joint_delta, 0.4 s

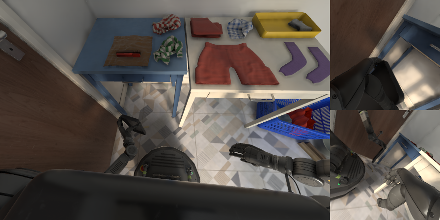R joints -53 112 -25 111 -128 -41 167, 203 -355 602, 8 19 -98, 38 90 21, 50, tips 15 14 124, 21 79 125, 4 79 125, -13 79 122, -27 82 110. L joints -13 17 -22 83 83 49 24, 385 277 510, 93 -21 -30, -23 -97 -1, 96, tips 15 26 116, 21 -117 117, 5 -116 120, -12 -115 117, -29 -110 98. Torso joints 169. Base. Head 5 55. Camera 158 5 1225, 41 5 -91, 9 -100 -2

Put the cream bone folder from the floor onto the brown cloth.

R496502507498499502507500t500500500i500500500m500500500r500500500l500500500 L502499501498503497496500t496483506i500521507m500514502r501513504l500500500 B441495536
